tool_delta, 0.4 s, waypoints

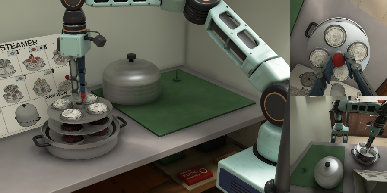R -195 467 1116, 0 100 -1, -18 -1 -98, 32. Base. Camera 636, 0 40 92, 100 0 0

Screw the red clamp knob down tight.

R500500500500500556492 B500500500
